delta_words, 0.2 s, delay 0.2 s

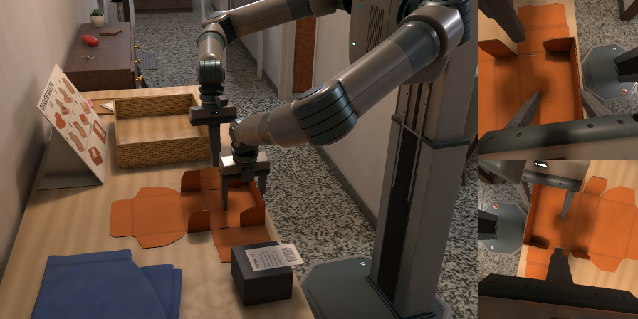R -67 695 1354, 4 98 -17, -97 0 -24, 0. L 11 769 1251, -3 96 27, 97 -3 24, 90. Base. Camera 788, 0 45 89, 100 0 0

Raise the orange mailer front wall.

R left 106 down 4 near 22 tipaway 0 open 1 L left 1 down 10 away 7 tipright 1 close 1 B500500500
